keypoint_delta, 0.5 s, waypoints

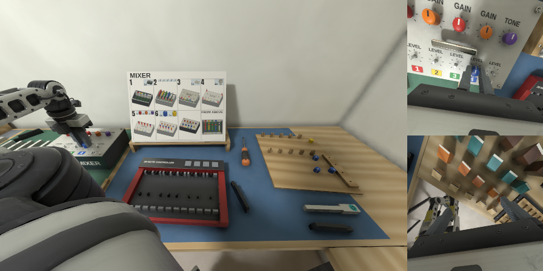R 474 209 -155, 0 100 0, 77 0 -64, 110. L -470 349 409, 0 100 0, 100 0 0, 18. Base. Head 40 37. Camera 456, 0 60 80, 100 0 0

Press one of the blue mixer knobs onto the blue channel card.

R499500502501500500501499500 L500511501482500499518500499 B500500500
